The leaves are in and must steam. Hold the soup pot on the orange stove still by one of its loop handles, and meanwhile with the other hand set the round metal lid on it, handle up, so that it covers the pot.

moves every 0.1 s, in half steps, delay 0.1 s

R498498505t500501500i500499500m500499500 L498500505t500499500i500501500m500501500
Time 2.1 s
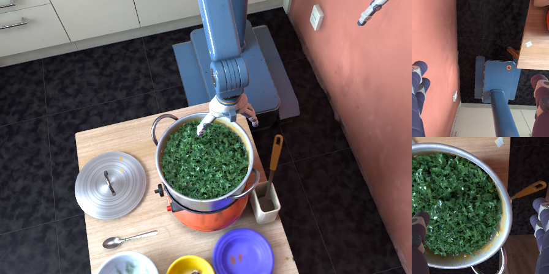C564 R507734376500600500597500525126t500425646i512574647m488574647e488634449 L609692431500600500403500475126t500575645i512426647m488426647e588601508

R488492503501498502500t500512500i500488500m500488500 L487502500500502504500t500488500i500512500m500512500
R470488503502496504500 L469508490498504510500i500512500m500512500
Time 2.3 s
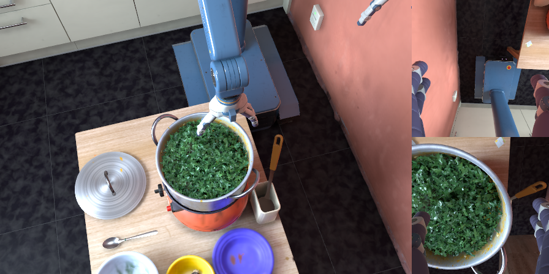C564 R506733375499600501597500526124t500429646i512570647m488570647e487634448 L608692431499600500403499475125t500572646i512430647m488430647e588601508

R449484504501492506500t500510499i500490499m500490499 L449516480495506518500t500489500i500511500m500511500
R429478504502490510500t500507499i500490499m500490499 L430522469491510524500t500493500i500511500m500511500
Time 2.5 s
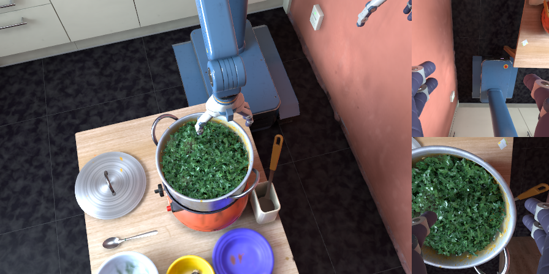C564 R502732375498600501596502528107t500437646i512561647m488561647e485633448 L603694428494600499403494477108t500563646i512438647m488438647e587602506

R414474505503488512500t500506500i500489500m500489500 L418524461488510530500t500494500i500511500m500511500
R407472504504488514500t500506500i500488500m500488500 L411522456487510533500t500495500i500511500m500511500
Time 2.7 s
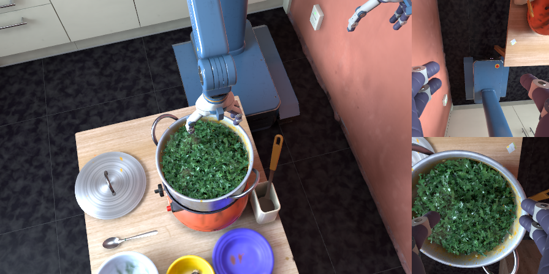C564 R493729375494600502594505532097t500441645i512555646m488555646e481631449 L595696424484599496403483481097t500559646i512445647m488445647e585603503

R405472505503488512500t500506500i500488500m500488500 L409520452484510532500t500494500i500511500m500511500
R403472506503488512500t500507500i500488500m500488500 L410516445480510533500t500493500i500511500m500511500
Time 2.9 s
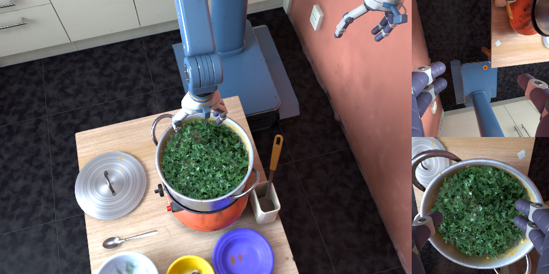C564 R484727375490599503593508537086t500445646i512548647m488548647e475629449 L585699419473596492405472486088t500556646i512451647m488451647e582606499

R400474507501490511500t500508500i500488500m500488500 L413510441478508533500t500492500i500511500m500511500
R397478511500490509500t500509500i500488500m500488500 L414508439475508532500t500491500i500512500m500512500
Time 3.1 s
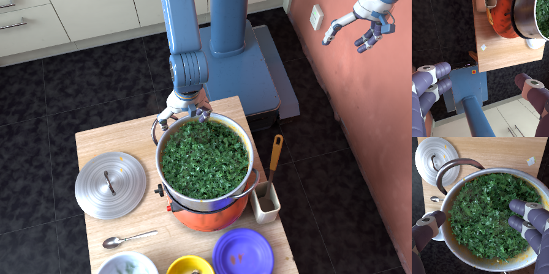C564 R476725375487599503591510540078t500448646i512543647m488543647e472628449 L579700414465593488407463490079t500553646i512456647m488456647e581607498

R398484513497492504500t500509500i500488500m500488500 L418504439472506531500t500491500i500512500m500512500
R397490515495492498500t500509500i500495500m500495500 L422500437472504531500t500491500i500512500m500512500
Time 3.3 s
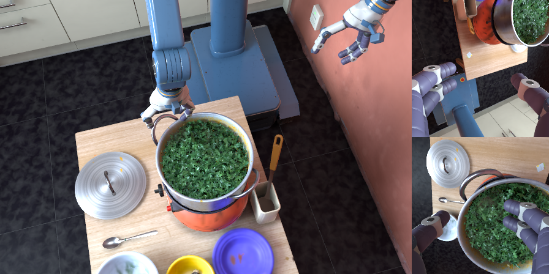C564 R466723376485599502589512543065t500453646i512536647m488536647e466627451 L570701407455588482411454495067t500547646i512463647m488463647e579610494

R395500516488494493500t500509500i500495500m500495500 L425496434472502529500t500492500i500511500m500511500
R398512517482496486500t500511500 L429492434469500528500t500489499i500506499m500506499
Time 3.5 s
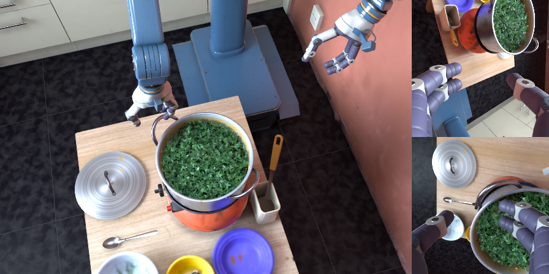C564 R456723377487599500588511545056t500458646i512532647m488532647e457625453 L562701400447581475417445501055t500542646i512470647m488470647e577613490

R400530514482498484500t500503500i500497500m500497500 L434488434468498526500t500488499i500504499m500504499
R407546508483500488500t500513498i500489498m500489498 L438486434468496526500t500488500i500502500m500502500
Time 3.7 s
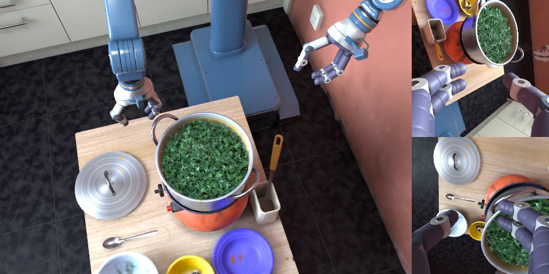C564 R447725378494600493588509546048t500465646i512530647m488530647e445625456 L556700392440572466422438507044t500536646i512475647m488475647e576616487

R416558504487500495500t500504499i500497499m500497499 L444484433468494526500t500497499i500504499m500504499
R422564503492500502500t500513497i500492498m500492498 L452482434467494524500t500489496i500511497m500511497
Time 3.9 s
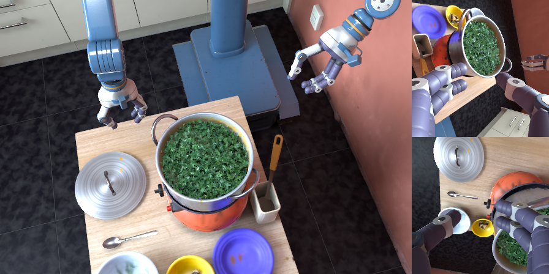C564 R436732377498599486588508546036t500471645i512524646m488524646e431631459 L548698383433561456428432514035t500528645i512476646m488476646e574621483

R429564504498502510500t500499501i500505501m500505501 L459478435468492522500t500495499i500503499m500503499
R430566506500502515500 L462476438468490522500t500489498i500506499m500506499
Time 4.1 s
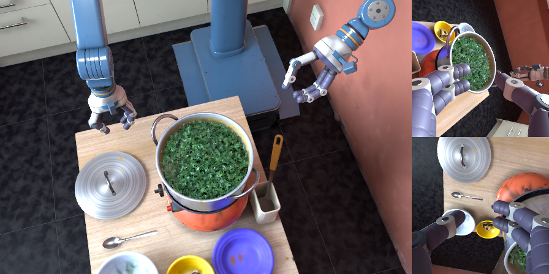C564 R428739376496599485588510546031t500475644i512523645m488523645e428636458 L544696375431550449433428520024t500523643i512482645m488482645e573625480

R430564506500500518500 L468474440468488522500t500502502i500494502m500494502
R428564507500498520500 L472474440468486522500
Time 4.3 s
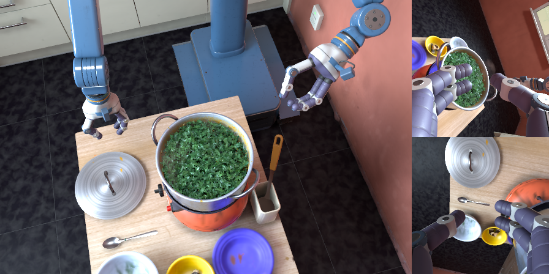C564 R421746376491598485588515546040t500471645i512528646m488528646e428641456 L540693368430540441437426525021t500520644i512482645m488482645e572629478

R435556506503496521500 L479474446472486520500
R444544508502498519500 L484478457475486518500
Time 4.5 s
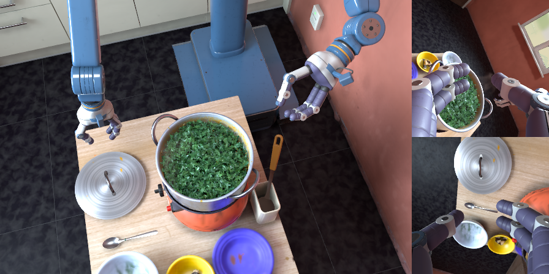C564 R414753376485598486586520548041t500470646i512528647m488528647e429646453 L538691361430529434441425530030t500524645i512477646m488477646e571633475

R457530507500498515500 L490482469482488513500
R467520509501498513500 L492486484486492509500
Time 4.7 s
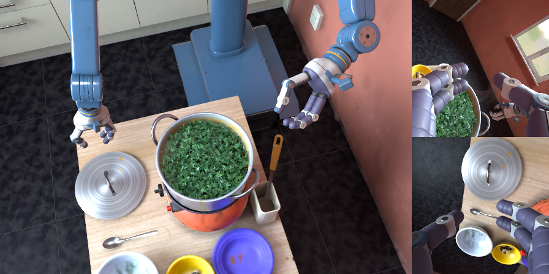C564 R411756375481597486584524548041t500470646i512528647m488528647e429647452 L538689357432522430443424532031t500525645i512477647m488477647e571635474

R478508510 L496488495492496506500
L495494504
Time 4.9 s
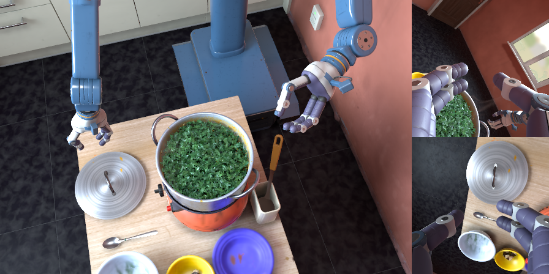C564 R407759375477596486583527549041t500470646i512528647m488528647e430651450 L537688355433517428444424534031t500525645i512476647m488476647e571638473

hold
hold
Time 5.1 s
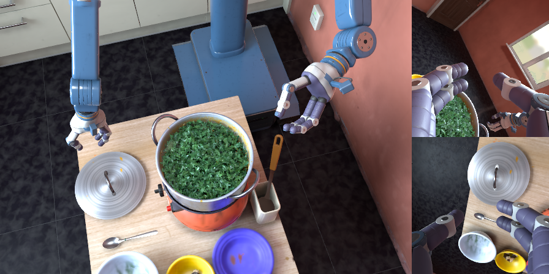C564 R407759375477596486583527549041t500470646i512528647m488528647e430651450 L537688355433516427445424534031t500525645i512476647m488476647e571638473

hold
L495498509500500500500
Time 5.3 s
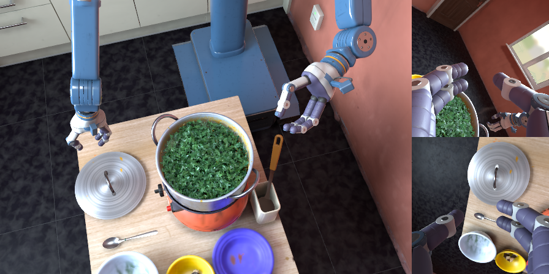C564 R407759375477596486583527549041t500470646i512528647m488528647e430651450 L538688355433516427445424534031t500525645i512476647m488476647e571638473

hold
R497494512
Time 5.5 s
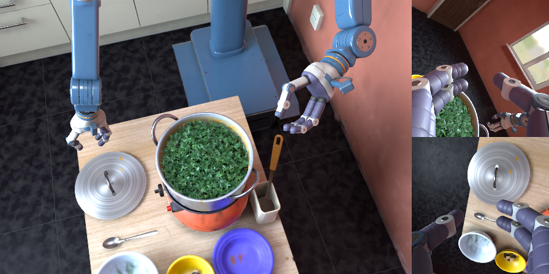C564 R407759375477596486583527549041t500470646i512528647m488528647e430651450 L538688355434517427444424533031t500525645i512476647m488476647e571638473

hold
R495494513
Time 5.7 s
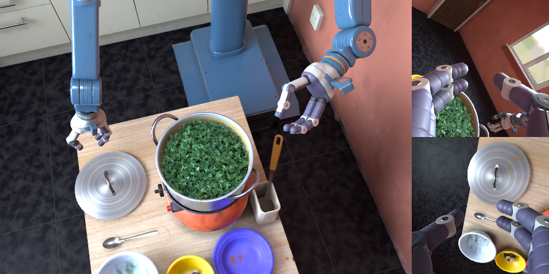C564 R407759375477596486583527549041t500470646i512528647m488528647e430651450 L538688355434517427444424533031t500525645i512476647m488476647e571638473

hold
hold
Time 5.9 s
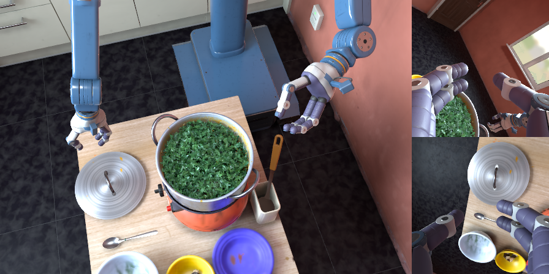C564 R407759375477596486583527549041t500470646i512528647m488528647e430651450 L538688355434517427444424534031t500525645i512476647m488476647e571638473

hold
R497500512e531532477 L496504511e518554478
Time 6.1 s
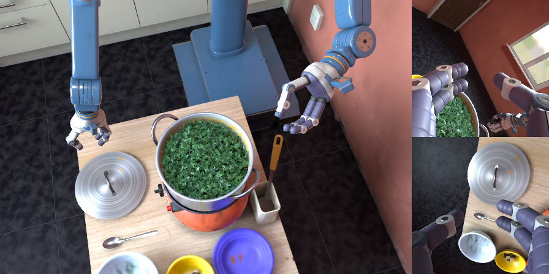C564 R407759375477596486583527549041t500470646i512528647m488528647e430651450 L538688355434517427444424533031t500525645i512476647m488476647e571638473

R497510512e531542477 L496514511e518564478
R496522511e531554477 L496526511e518576478
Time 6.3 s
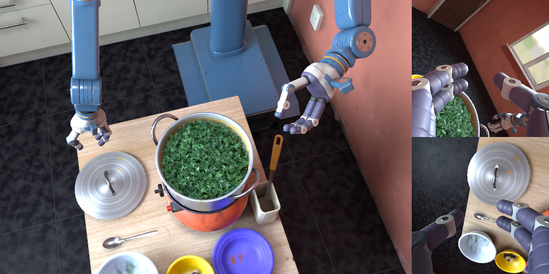C564 R407760376477596486583527549041t500470646i512528647m488528647e430652450 L538689355434517427444424534031t500525645i512476647m488476647e571639473

R496532511e531564477 L495534509e518584478
R496542511e532572474 L495544509e518592478
